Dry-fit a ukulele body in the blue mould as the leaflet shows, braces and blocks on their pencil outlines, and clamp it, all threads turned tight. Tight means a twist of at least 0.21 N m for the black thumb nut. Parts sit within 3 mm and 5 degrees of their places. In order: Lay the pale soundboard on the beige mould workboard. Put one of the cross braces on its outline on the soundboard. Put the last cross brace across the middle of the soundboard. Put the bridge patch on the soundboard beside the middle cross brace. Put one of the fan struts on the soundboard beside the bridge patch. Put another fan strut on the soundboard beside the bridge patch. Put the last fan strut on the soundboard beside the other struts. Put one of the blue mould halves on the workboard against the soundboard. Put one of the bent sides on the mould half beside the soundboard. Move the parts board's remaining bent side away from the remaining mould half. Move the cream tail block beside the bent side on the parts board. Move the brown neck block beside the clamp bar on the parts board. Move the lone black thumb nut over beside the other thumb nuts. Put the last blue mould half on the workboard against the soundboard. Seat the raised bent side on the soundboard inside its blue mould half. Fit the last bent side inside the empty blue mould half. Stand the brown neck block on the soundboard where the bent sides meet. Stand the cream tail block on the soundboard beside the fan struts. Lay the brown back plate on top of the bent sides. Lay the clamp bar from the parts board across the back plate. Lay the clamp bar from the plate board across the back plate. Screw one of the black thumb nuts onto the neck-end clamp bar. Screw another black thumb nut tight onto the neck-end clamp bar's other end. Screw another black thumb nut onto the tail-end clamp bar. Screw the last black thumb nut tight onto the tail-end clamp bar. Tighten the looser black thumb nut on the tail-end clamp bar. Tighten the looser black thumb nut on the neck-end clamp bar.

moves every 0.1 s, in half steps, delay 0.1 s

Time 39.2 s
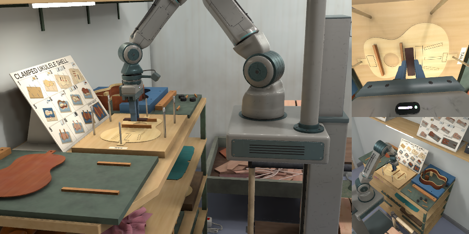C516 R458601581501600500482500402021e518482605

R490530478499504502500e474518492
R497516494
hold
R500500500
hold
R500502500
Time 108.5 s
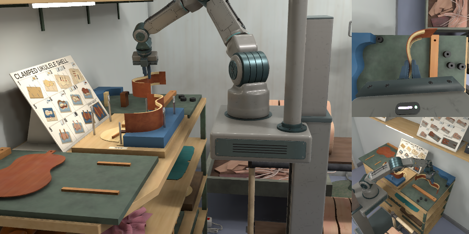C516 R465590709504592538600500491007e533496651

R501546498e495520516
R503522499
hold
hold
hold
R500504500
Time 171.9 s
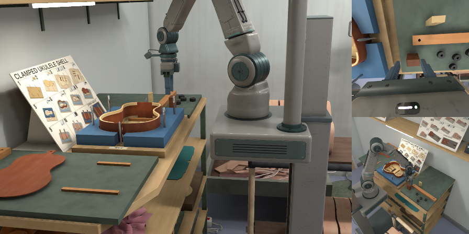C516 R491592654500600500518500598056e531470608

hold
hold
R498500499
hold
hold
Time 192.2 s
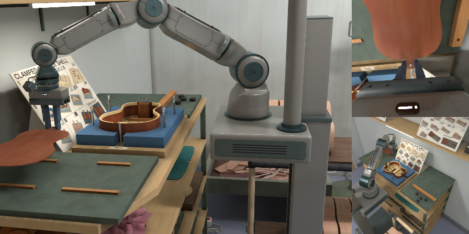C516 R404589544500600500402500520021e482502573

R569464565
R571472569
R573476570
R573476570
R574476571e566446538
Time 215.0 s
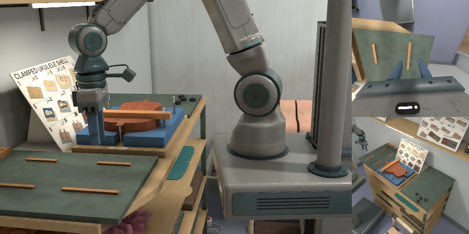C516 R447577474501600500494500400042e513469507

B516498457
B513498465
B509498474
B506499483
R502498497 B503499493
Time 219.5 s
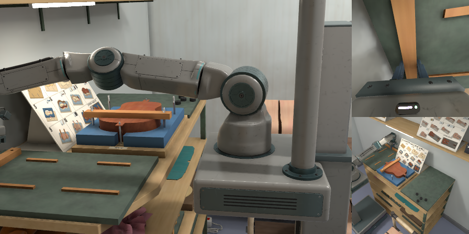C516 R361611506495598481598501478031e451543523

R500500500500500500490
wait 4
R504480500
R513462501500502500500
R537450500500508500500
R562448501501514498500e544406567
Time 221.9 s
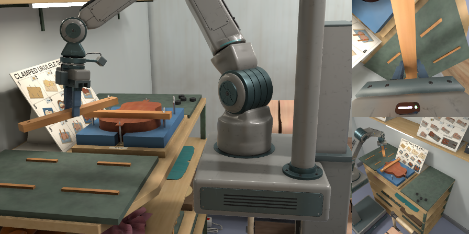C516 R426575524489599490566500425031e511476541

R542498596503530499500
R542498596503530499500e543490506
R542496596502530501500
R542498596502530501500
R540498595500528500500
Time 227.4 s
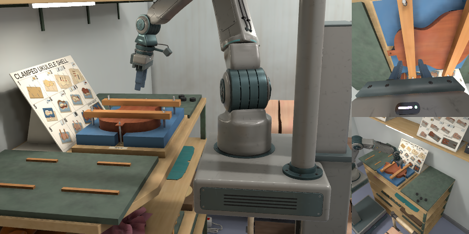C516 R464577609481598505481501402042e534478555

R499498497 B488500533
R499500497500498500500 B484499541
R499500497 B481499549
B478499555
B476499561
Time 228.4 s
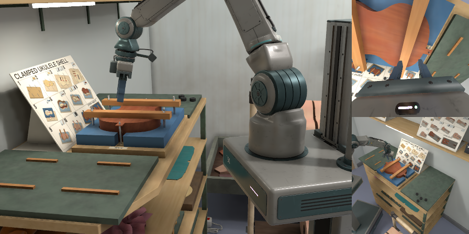C516 R450577561480598496524501403042e537478541

B468498581
B469497581
B470497579
B471498574
B472498568
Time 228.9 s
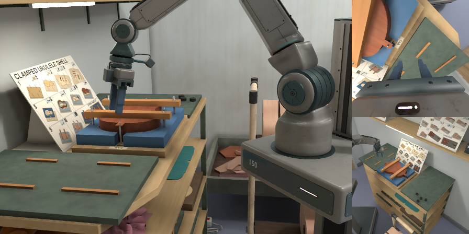C516 R454577524483598490552501415042e543478532

B474498566
B476498562
R500500500 B479498554
B481499545
B485499537
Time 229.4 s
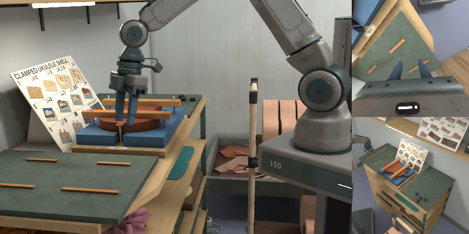C516 R465576499485598486571501429042e549478527

R499500502 B488499530
B492499522
B495499513
R499500502 B498499503
B496499492
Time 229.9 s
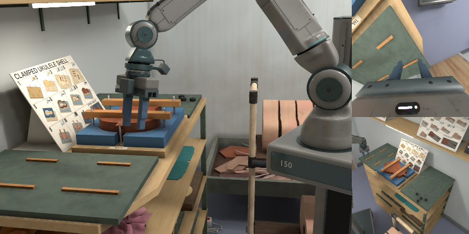C516 R470576491486598485576501435042e551478526

B490500479
R502498504500502500500 B483500466
R501498505 B477500454
R501500503 B473501443
B469502432
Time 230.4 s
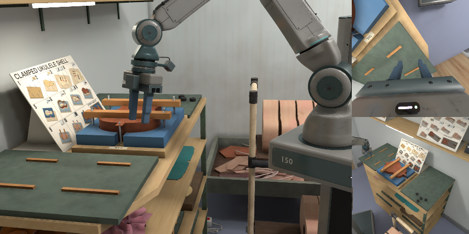C516 R473576511485598487569501428042e559478540

B465502425
R501498503 B462503422
B460503418
B460504416
B460504418
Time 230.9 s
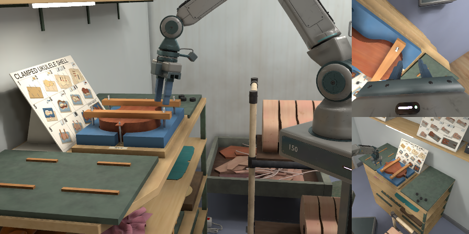C516 R491576564482598491547501412042e582478568

B461504422
B463503429
B467503436
R499500497 B471502444
B476502453
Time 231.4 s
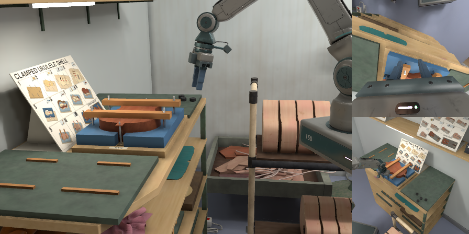C516 R522576608480598497521501402042e610478587

R499500497 B481502464
B487501476
R497500498 B493501489
R496500495
hold
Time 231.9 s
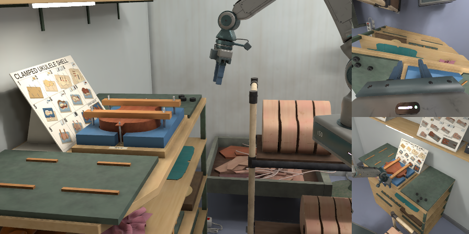C516 R537576622480598499511501401042e620478591

hold
hold
B501500499
B506500496
B517500489
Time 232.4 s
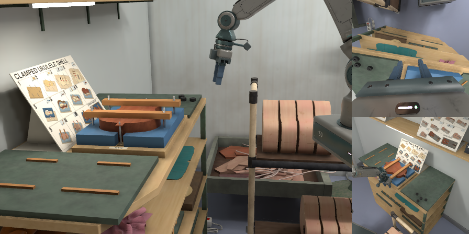C516 R536576622480598499511501401042e619478591

B529499479
B541499469
R499502502 B550498463
B557498460
B561497457
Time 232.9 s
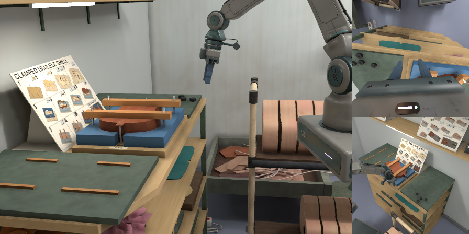C516 R524576631480598501501501400042e601478594

B564497457
B564497457
B561497460
B556497463
B549498469
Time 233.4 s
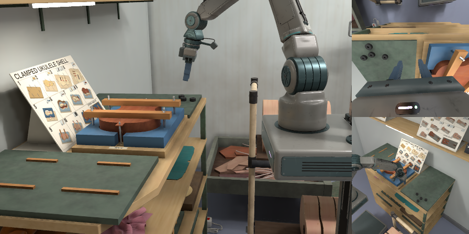C516 R505577650481598504485501401042e576478601

B539498476
B528499483
R503498499 B516499491
R501498498
hold
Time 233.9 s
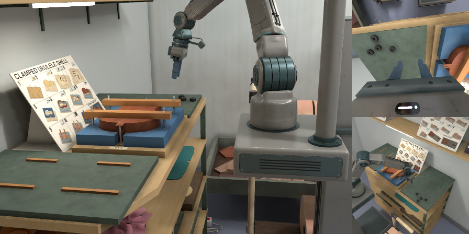C516 R497577660481598505478501402042e566478604

hold
hold
hold
hold
R501512510502488497500 B500500500
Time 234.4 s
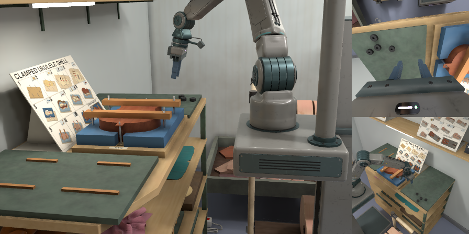C516 R497576659481598505478501402042e566478604

R500528523504474493500
R501548538504460489500
R504560549504448486500
R506568554504442486500
R505572556504440486500
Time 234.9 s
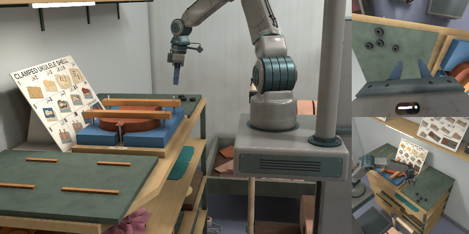C516 R498588668489599502513504401042e563490618

R503570550502442485500
R503562546501448487500
R502546536501460491500
R502530524501474494500
R501514510502488497500
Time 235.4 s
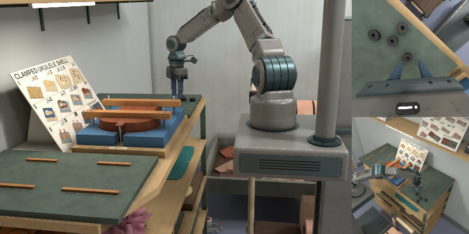C516 R499604680500600500557500418042e558506630

R499504502500496500500
hold
hold
R500512500500506500500
R502524501500508500500
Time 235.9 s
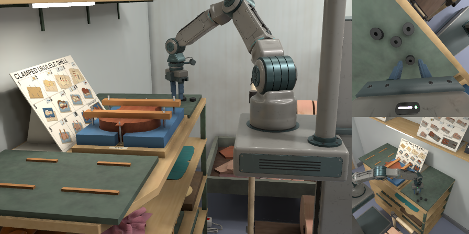C516 R499605681500600500560500420042e557507631

R500528500500506500500
R500522500
R500512500e504508505
R500504500
hold
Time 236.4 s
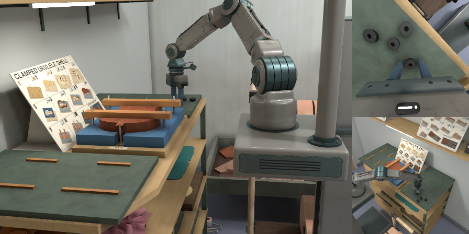C516 R499611681500600500556500417042e557509632

hold
R500500500500500500460
R500500500500500500460
R500500500500500500472
hold
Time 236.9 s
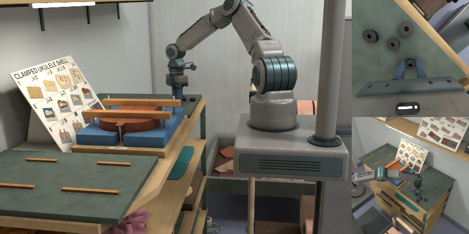C516 R499611681500600500556500417026e557509632

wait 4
R501482494500496500500
R500464484500490500500
R498454460502476501500
R497452433500460500500
R497452417500450500500
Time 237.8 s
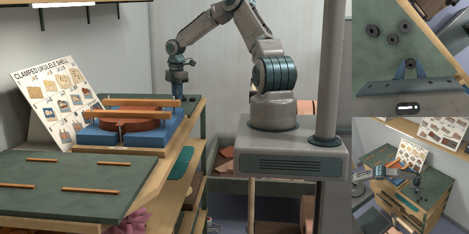C516 R498603675500600501567500426026e560501627

R498452411500446500500
R499454409498444499500e527454465
R498454408498444499500e525460466
R497454410498444499500e522460462
R496452407498444499500e521460459
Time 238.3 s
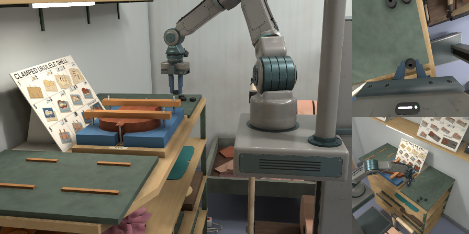C516 R497590651500600501595500469026e567487616

R498452408500446500500e521462459
R497456410500444500500
R496462407498442499500
R496468403498442499500
R497478401498442499500
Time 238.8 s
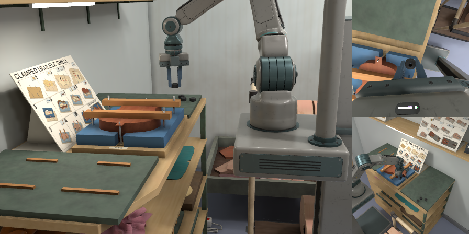C516 R496579625500600501597500523026e571478605

R498488404498442499500
R496500419498450499500
R496508440499462502500
R497518466499478502500
R499526486
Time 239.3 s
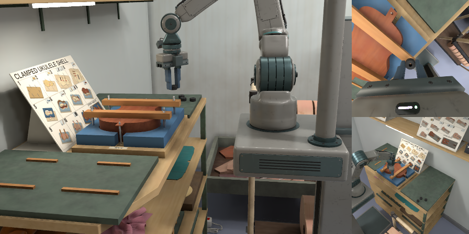C516 R495578604500600501578500563026e571476602

R500518496498498499500
R500506500
hold
hold
R500506500
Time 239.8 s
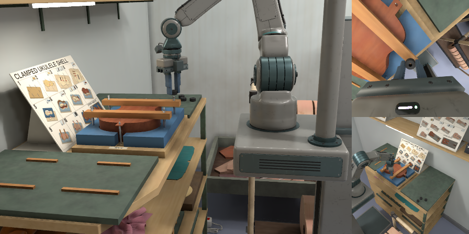C516 R495581603500600500576500564026e570477603

R500512500
R502514501
R502514501
R500516500
R498518499
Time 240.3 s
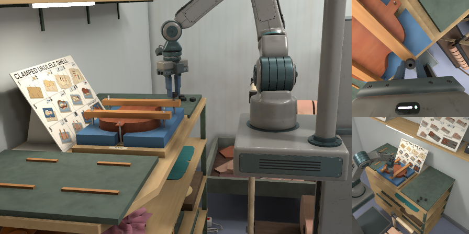C516 R495584603500600500577500564026e568478605

hold
hold
R500504500502544501500
R500504500502590501500e484476460
R500504500500606500500
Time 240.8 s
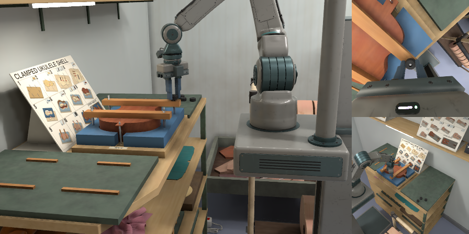C516 R495586603500600501589500546026e566476601

R500504500499608502500
R500504500500608500500
R500504500500608500500
R500504500500608500500
R500504500500608500500
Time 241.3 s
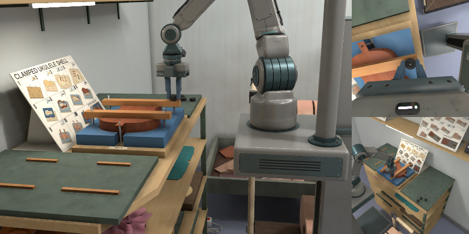C516 R495586603500600500591500458026e562471590

R500504500500608500500
R500504500500608500500e487494479
R500504500500608500500
R500504500499608502500
R500504500499608502500
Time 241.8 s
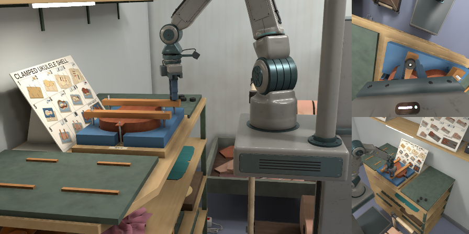C516 R495586603500600500502500400026e557468581

R500504500500606500500
R500502500500606500500
R498502499500608500500
R498502499500608500500
R498502499499608502500e495500493
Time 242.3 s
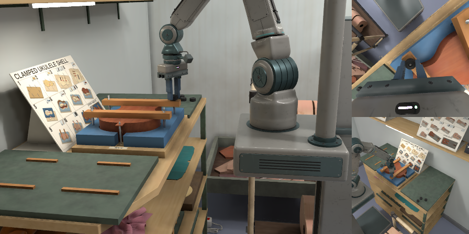C516 R495586603500600500417500445026e553467576

R500502500499608502500
R500502500500608500500
R498502499500608500500
R498502499499608502500
R498502499499606502500
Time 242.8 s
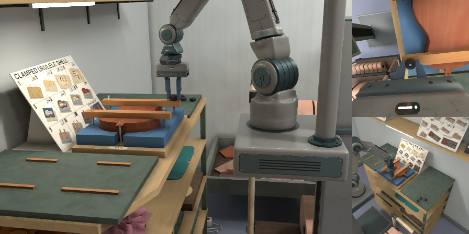C516 R495586603500600500409500541026e552467573

R498502499500606500500
R498502499500608500500
R498502499501608503500
R498502499502606501500e498500496
R498502499500600500511
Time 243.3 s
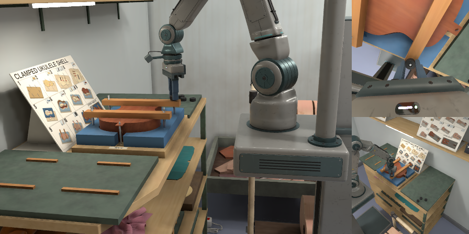C516 R495586603500600500486500599026e550467570

R498502499500562500500
R498502499500522500500
hold
hold
hold
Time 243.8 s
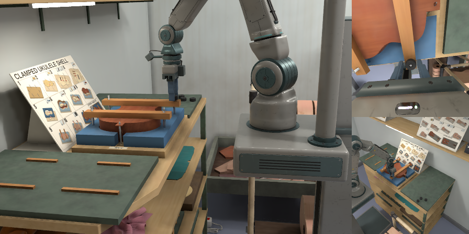C516 R495586603500600500524500597037e549467570

R500500500502458501500
R502500501500414500500
R502500501500400500500
R500500500500400500500
R498500499500400500500
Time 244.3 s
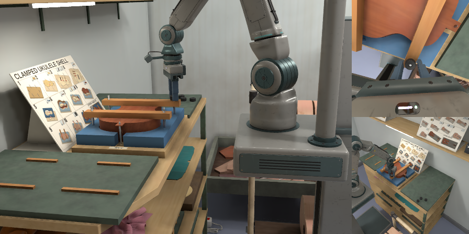C516 R495586603500600501456499590037e551467571

R500500500500398500500
R500500500500398500500
R500500500500400500500
R500500500500400500500e509502517
R500500500500400500500
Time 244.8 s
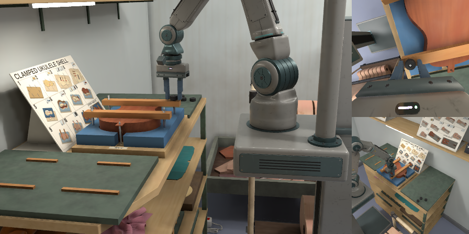C516 R495586603499600500401499516037e552467574

R502500501501400498500
R500498500501400498500
R500498500500400500500
R500500500500400500500
R500500500500398500500e510504522
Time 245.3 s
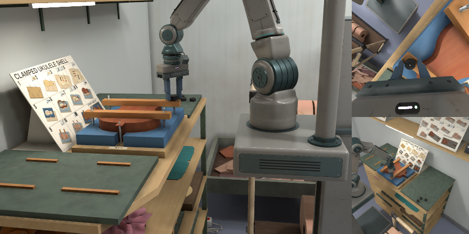C516 R495586603499600501430500428037e554467577

R500500500500398500500
R501500503500400500500
R500500500501400498500
R500500500501400498500
R500500500500400500500e513508526
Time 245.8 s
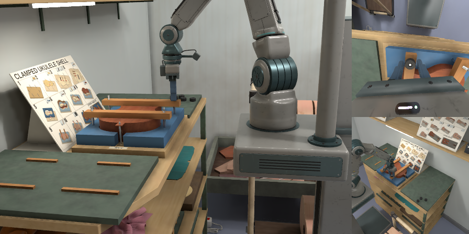C516 R495586603500600501519501402037e557468582

R500500500500400500500
R500500500500400500500
R500500500500400500500
R500500500500400500500e518514536
R500500500500400500500
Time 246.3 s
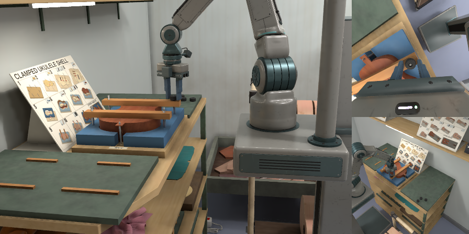C516 R495586603500600500591500459037e561471591

R500500500500406500500
R500500500500442500500
R500500500500480500500
R500500500
hold
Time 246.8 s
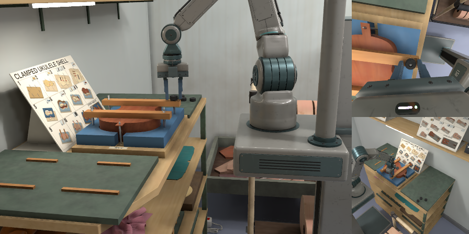C516 R495586603500600500600500503037e564473596

R500500500500502500486
R500500500
hold
hold
R500500500500506500500
R500500500500542500496
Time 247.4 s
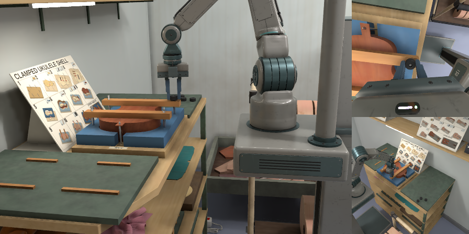C516 R495586603500600500600500502027e564473595

R500500500500580500500
R500500500500598500500
R500500500500600500500
R500500500500600500500e486490473
R498500499500600500500
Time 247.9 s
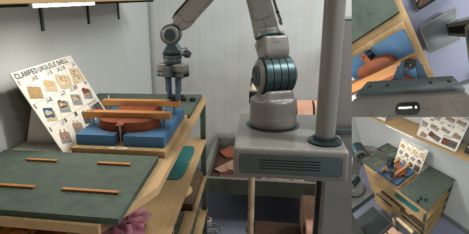C516 R495586603500600500572500431027e559469586

R498500499500600500500
R498500499500600500500
R500500500500602500500
R500500500500602500500
R500500500500600500500
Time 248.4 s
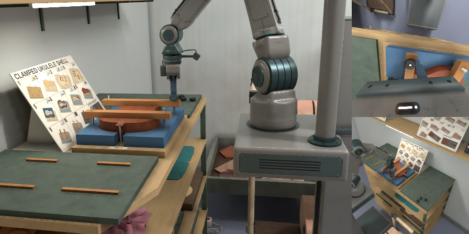C516 R495586603500600500484500401027e555468580

R500500500500600500500e494498490
R498500499500600500500
R498500499500600500500
R498500499500600500500
R498500499499600502500
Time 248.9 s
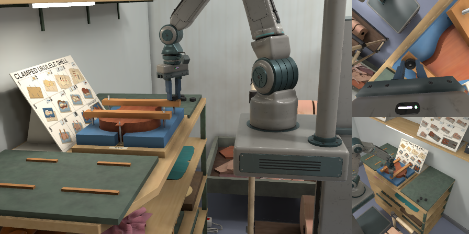C516 R495586603500600500415500447027e554467577

R500500500499602502500
R500500500500602500500
R500500500500600500500
R498500499500600500500
R498500499500600500500e497500494
